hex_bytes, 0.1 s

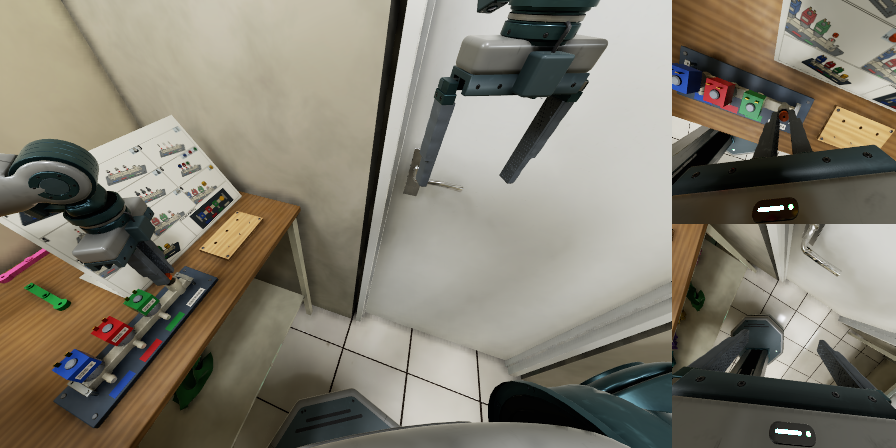R 204 197 299, 0 100 0, 100 0 6, 128. L -376 428 262, 0 100 0, -18 0 98, 18. Base. Camera 512, 0 72 70, 100 0 0

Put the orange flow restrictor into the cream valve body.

8008008008008008000007F97FE832800800800E44800800800
